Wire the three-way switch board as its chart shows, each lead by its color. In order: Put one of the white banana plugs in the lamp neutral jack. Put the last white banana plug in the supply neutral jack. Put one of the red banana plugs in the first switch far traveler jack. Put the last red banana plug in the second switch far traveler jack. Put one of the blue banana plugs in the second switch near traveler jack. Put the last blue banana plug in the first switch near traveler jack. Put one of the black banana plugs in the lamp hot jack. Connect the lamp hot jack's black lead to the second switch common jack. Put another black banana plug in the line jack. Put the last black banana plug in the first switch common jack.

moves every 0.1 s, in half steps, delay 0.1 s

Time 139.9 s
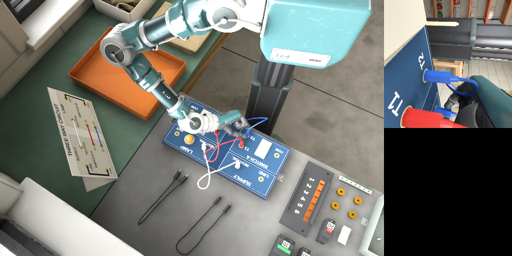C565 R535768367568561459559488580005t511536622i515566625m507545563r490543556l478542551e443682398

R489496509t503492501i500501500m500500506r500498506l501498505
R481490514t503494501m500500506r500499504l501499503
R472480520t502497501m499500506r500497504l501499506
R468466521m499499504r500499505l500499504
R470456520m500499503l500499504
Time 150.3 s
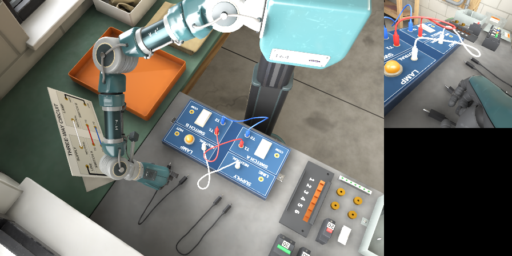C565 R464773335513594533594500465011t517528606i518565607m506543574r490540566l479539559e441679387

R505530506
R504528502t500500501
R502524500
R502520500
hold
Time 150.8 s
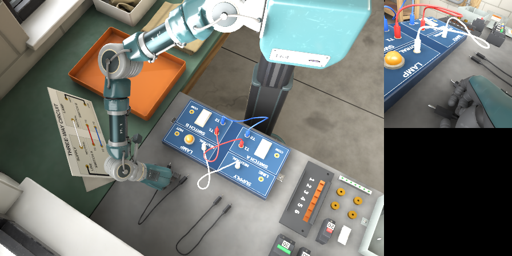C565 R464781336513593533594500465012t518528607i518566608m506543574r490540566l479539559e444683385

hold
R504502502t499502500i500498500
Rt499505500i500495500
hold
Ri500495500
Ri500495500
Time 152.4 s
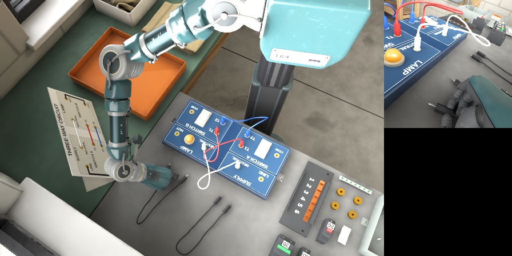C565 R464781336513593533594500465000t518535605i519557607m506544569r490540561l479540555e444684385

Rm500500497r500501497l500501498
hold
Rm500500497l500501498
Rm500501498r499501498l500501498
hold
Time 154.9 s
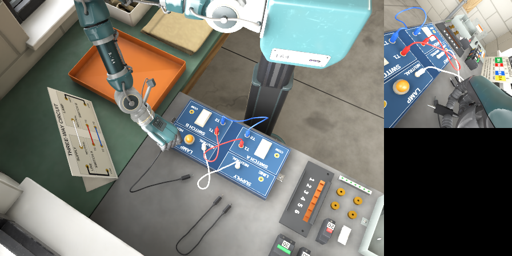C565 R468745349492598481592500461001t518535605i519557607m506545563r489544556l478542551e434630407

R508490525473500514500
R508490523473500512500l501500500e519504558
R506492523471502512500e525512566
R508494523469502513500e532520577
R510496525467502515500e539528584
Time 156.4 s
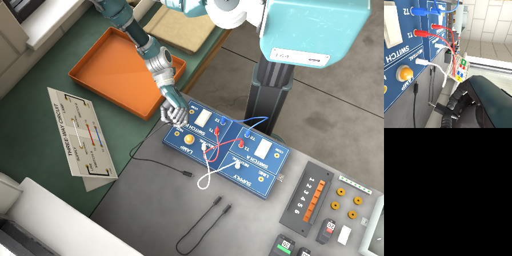C565 R471743363465555424590499457002t519535606i518557608m506545563r490543556l478542550e435640413

R510558523471504514500t502518489i503484490e512632425
R510562519483504509500t503519488i504483489e521602466
R507554511e519566490
R504538504t502519488e514540501
R502520500
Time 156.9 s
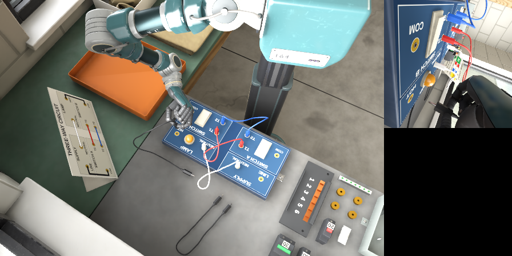C565 R473756368459535416590499456001t520535605i519557607m506545563r490543556l478542550e436667396

R502506500500500500500t501515492i503487493r500500499
Rt501510495i502491496m500500499
Rt500508496i501493497
hold
hold
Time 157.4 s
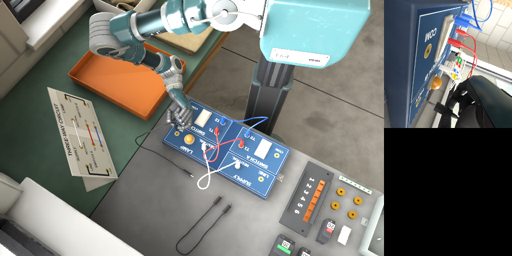C565 R473759368459535416590499456001t519535606i519557608m506545562r490543555l478542550e437669396

hold
R500500498
hold
hold
hold
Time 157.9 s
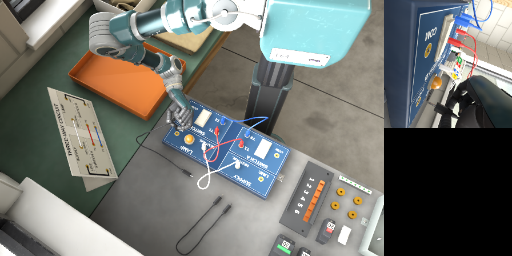C565 R473759368459535416590499456002t519535606i518557608m506545562r490543555l478542550e437669396

R502502498496490504500e500498506
R500504498493482507500
R498506498493476509500e499494512
R498506498493476509500
R500510498495484508500e503504512
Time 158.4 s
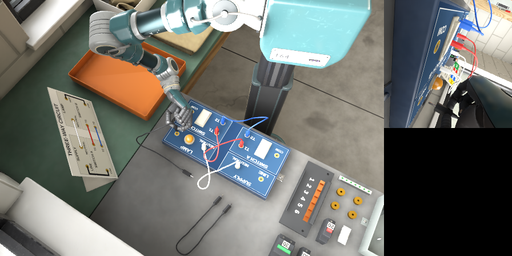C565 R473759367467530411594502465002t519535606i518557608m506545562r490543555l478542550e437669397

R502514498e505510508
Re503508506
hold
hold
hold
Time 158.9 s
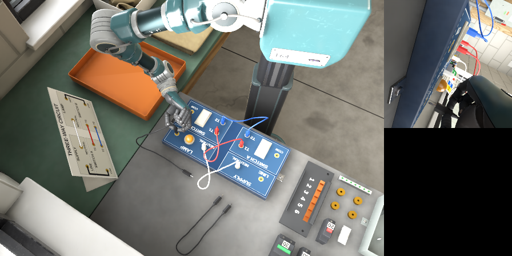C565 R473762367472527408596504472002t519535606i518557608m506545562r490543555l478542550e438670399

R502506500
R502512500
R502514500
R502510500
R502510498
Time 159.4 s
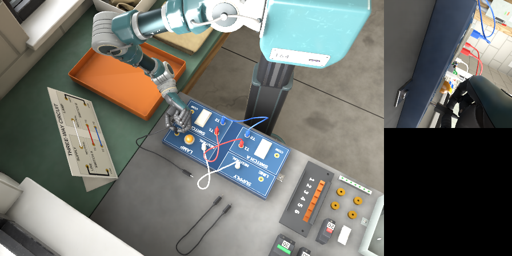C565 R473764367472527408596504472002t519535606i518557608m506545562r490543555l478542550e438671398

R500512498t502510494i502491495m500500501r500500501
R500514500t502512493i502489494
R500514500t502514492i502487492
R500514500t503516491i503486491
R498516500t504517490i503484489
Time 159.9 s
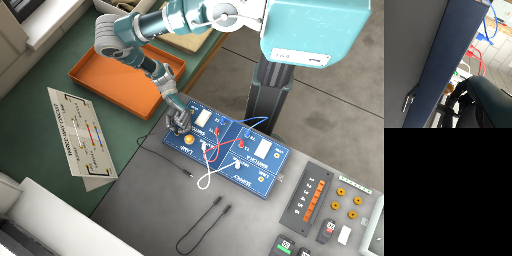C565 R473766367472527408596504472001t517536605i522557608m506545563r490543556l478542550e439674398

R498518502t505518490i500482487
R500518500i503482488
R500512500i504482489
hold
R502510500t504517491i504482488
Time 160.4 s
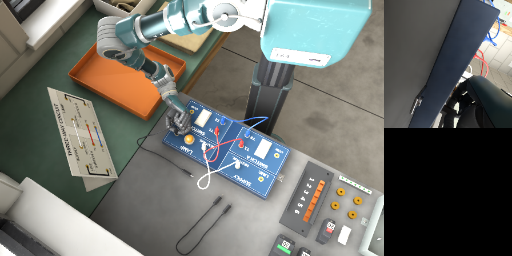C565 R472768367472527408596503472000t516536604i519557607m506545563r490543556l478542550e440675397

hold
hold
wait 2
R502504500
R502498498t504513493i503485491
R502498498t501505498i501494498
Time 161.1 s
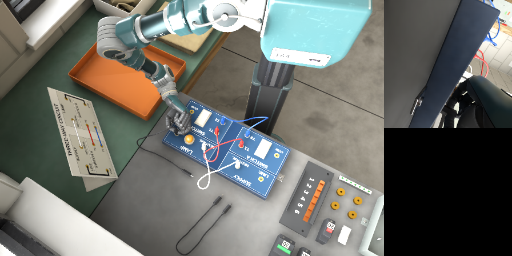C565 R472768367472528408596503472000t515536604i518557607m506545563r490543556l478542550e440675398

Rt499500500i499500500
Rt499499500i500501500
Rt499498500i500501499
Rt500497500i500501499
Rt500496500i500503499
Rt500496500i500503500
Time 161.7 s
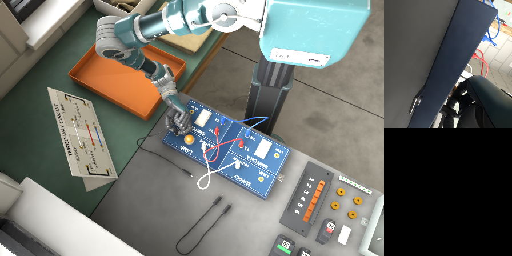C565 R472768367472528408596504472004t515533605i518560607m506545563r490543556l478542550e440675398

hold
Rt501500501i499502501m500499505r500500503l500499501
R502498500t502500501m500499506r500498506l500499504
R502490502508500495500m500500506r500496505l501497507
R504482504515500491500t502500501m500500506r500498505l501499504
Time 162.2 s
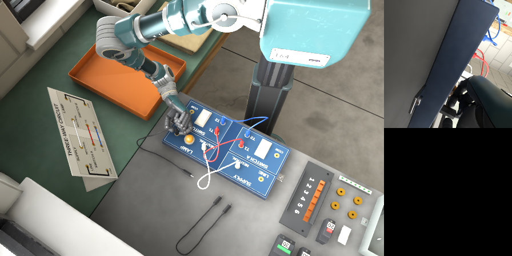C565 R472767367472527408596504472009t516530606i518563608m506544566r490543559l478541552e440675398

R504476504519500488500m500499505r500500503e483450517
R504478502519500490500m500499504r500501503l500500502
R502484502513500493500m500500502r500500502l500500502
Rr500500502
Rm500500501r500499501l500500501
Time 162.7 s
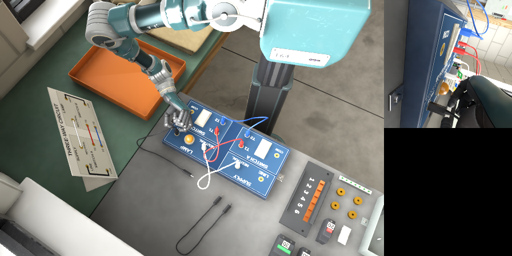C565 R473763368474542413596500472009t517530606i518564608m506543573r490541565l478540558e436665400

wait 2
Rl501499501
R502498500
R502496498
R502494498t500499500i500501500
hold
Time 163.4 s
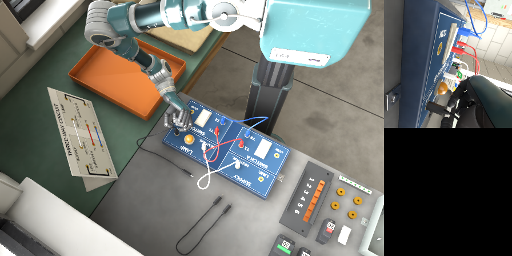C565 R473763368475542413596500472008t517530606i518564608m506543574r490540566l479539559e436664401

R502498502t500497500i500502500
R505498506t500496500i500504500
R507496515
R510490527502500500500
R511480535504500498500
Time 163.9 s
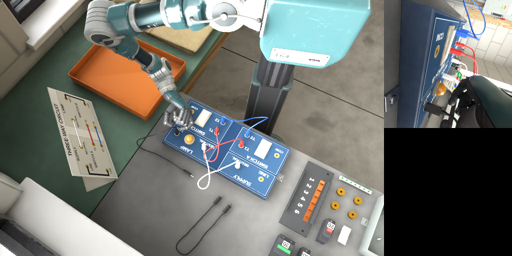C565 R473762370475542413596500472015t517526606i518568608m506543574r490540566l479539559e436664401

R513464537510500497500
R511454533514500497500
R508450523516500495500
R505456512514500495500
R504472504510500497500
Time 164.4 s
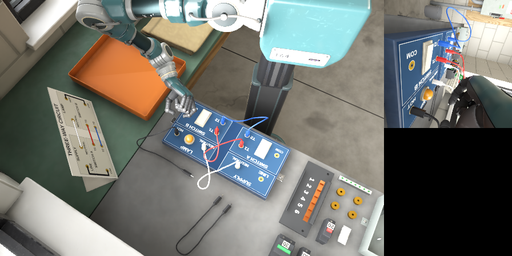C565 R476753378476552418596500472015t518526606i518569608m506543574r490540566l479539559e434653405

hold
hold
hold
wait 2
Rt500497504i499504505
Rt500488513i497515514
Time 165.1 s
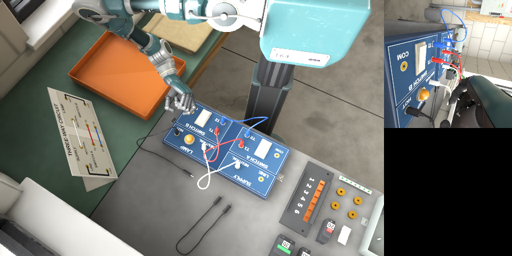C565 R476751378476555420596500472015t518526607i517569608m506543574r490540566l479539559e434648407

Rt499474517i497528516
Rt500469512i499531509
Rt500474504
Rt498486499
hold
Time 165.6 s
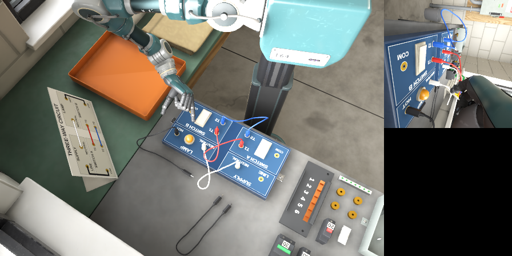C565 R476751378476555420596500472068t517491624i515605624m506543574r490540566l479539559e434648407

hold
hold
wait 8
R502476496502502500500t500511502i500495502
R502454494506506499500t500517502i500489502
R501440488517518493500t500516501i500489501
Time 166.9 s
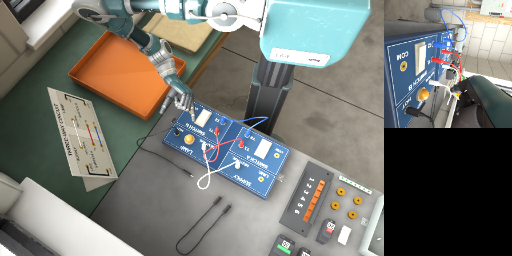C565 R476749378476555420596500471069t515490623i515604624m506543574r490540566l479539559e434646407

R502442480525530488500t500512500i500488500
R496446474532538483500t500511500i500490500
R488452471536544479500t500513500i500489500
R476462470536546475500t500514500i500489500
R468470469534546473500t500510500i500490500e528426528
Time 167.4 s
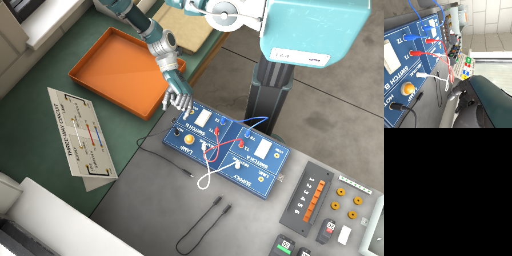C565 R474736374465574443585499447037t515513625i515585626m506543574r490540566l479539559e436625414

R463480465533546469500t500508500i500488500
R463484463531548466500t500500499i500496499
R475492458527548464500t501514496i502483496m500500498r500501498l500500499
R490498455523548462500t500502500i500496500m499500500r500501500l500500501
R508502454519546459500t501510498i501489498m500500499r500500499l500500499
